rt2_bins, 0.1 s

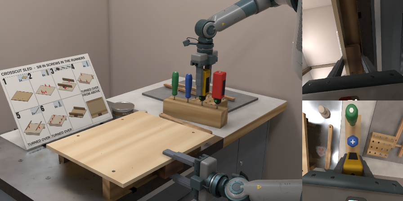R 392 -514 134, -1 0 -100, -51 -86 0, 44. L 464 -29 43, 85 -53 0, 0 0 -100, 60. Base. Camera 310 1064 624, 18 -93 -32, -98 -19 1

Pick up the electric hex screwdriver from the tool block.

0 128 128 145 128 128 128 188 128 128 128 128 128 128 215 128 128 128
